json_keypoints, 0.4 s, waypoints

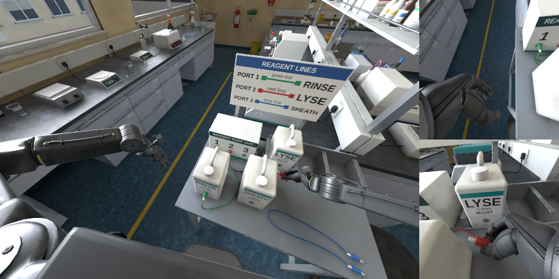R 487 -257 103, 12 64 -75, 84 -48 -27, 8, tips 11 27 105, 21 48 106, 6 48 105, -9 35 47, -18 35 43. L 408 273 162, -27 -47 -84, -78 -40 48, 28, tips 13 -19 104, 20 -60 105, 5 -60 105, -9 -34 55, -18 -34 49. Base. Camera 130 16 688, 65 13 -75, 20 -98 0
{"right": {"points": [471.6, -334.8, 193.1, 474.8, -250.8, 106.4, 498.3, -264.2, 98.8], "thumb": [11.2, 27.4, 104.6], "index": [21.0, 48.1, 106.1], "middle": [5.5, 48.1, 104.5], "ring": [-8.8, 35.5, 46.9], "little": [-18.4, 35.3, 43.0]}, "left": {"points": [440.3, 328.8, 263.2, 388.7, 263.0, 173.8, 426.4, 282.3, 150.8], "thumb": [12.9, -18.9, 104.1], "index": [19.8, -59.6, 105.3], "middle": [5.1, -59.9, 105.3], "ring": [-8.6, -34.0, 55.4], "little": [-18.5, -33.5, 49.2]}, "base": [0.0, 0.0, 0.000]}

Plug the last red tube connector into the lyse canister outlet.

{"right": {"points": [468.8, -331.5, 187.6, 485.4, -247.2, 103.2, 496.7, -260.9, 94.0], "thumb": [15.5, 51.2, 95.6], "index": [17.3, 33.9, 100.2], "middle": [4.6, 38.3, 99.6], "ring": [-9.0, 35.6, 46.6], "little": [-18.1, 35.3, 43.1]}, "left": {"points": [440.5, 328.9, 263.1, 388.7, 263.1, 173.8, 426.8, 282.5, 150.6], "thumb": [12.9, -18.0, 104.5], "index": [20.0, -59.8, 105.3], "middle": [5.5, -60.6, 105.3], "ring": [-8.8, -34.1, 54.6], "little": [-18.2, -33.6, 48.5]}}
